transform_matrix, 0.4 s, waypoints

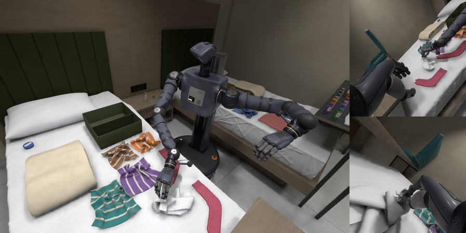R 693 209 648, 57 23 -79, 73 30 61, 0, tips 17 38 126, 22 52 126, 8 52 127, -13 47 122, -28 49 109. L 395 505 921, 22 -14 -97, -81 52 -26, 43, tips 15 -18 124, 21 -75 126, 4 -76 125, -13 -76 122, -27 -78 110. Base. Camera 1055 478 1437, -68 -47 -56, -60 79 7
right matrix: -0.380 0.729 0.569 0.693 0.925 0.301 0.232 0.209 -0.002 0.614 -0.789 0.648; gripper: 0.000; thumb: 0.017 0.038 0.126; index: 0.022 0.052 0.126; middle: 0.008 0.052 0.127; ring: -0.013 0.047 0.122; little: -0.028 0.049 0.109
left matrix: -0.540 -0.814 0.215 0.395 -0.842 0.520 -0.144 0.505 0.005 -0.259 -0.966 0.921; gripper: 0.043; thumb: 0.015 -0.018 0.124; index: 0.021 -0.075 0.126; middle: 0.004 -0.076 0.125; ring: -0.013 -0.076 0.122; little: -0.027 -0.078 0.110
base: 0.000 0.000 0.000

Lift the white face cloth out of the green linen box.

right matrix: -0.381 0.728 0.570 0.691 0.925 0.301 0.232 0.209 -0.002 0.615 -0.788 0.651; gripper: 0.031; thumb: 0.015 0.020 0.124; index: 0.021 0.073 0.125; middle: 0.005 0.074 0.125; ring: -0.014 0.075 0.122; little: -0.027 0.076 0.109
left little: -0.028 -0.077 0.109
